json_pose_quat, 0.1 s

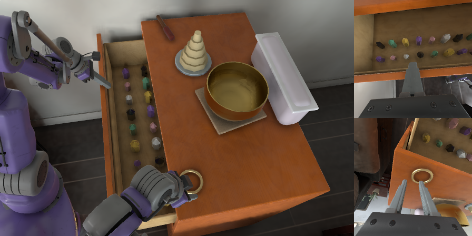R 365 70 300, 45 12 -88, -26 96 0, 33. L 149 549 209, 50 0 -86, 0 -100 0, 0. Camera 250 -98 1041, 15 47 -87, 98 -19 6
{"right": {"position": [0.365, 0.070, 0.300], "rotation": [0.239, -0.129, 0.962, 0.031], "gripper": 0.033}, "left": {"position": [0.149, 0.549, 0.209], "rotation": [0.001, -0.966, 0.002, -0.260], "gripper": 0.000}}

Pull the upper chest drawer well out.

{"right": {"rotation": [0.238, -0.128, 0.962, 0.031]}, "left": {"position": [0.109, 0.549, 0.208], "rotation": [0.000, -0.966, 0.002, -0.257], "gripper": 0.001}}
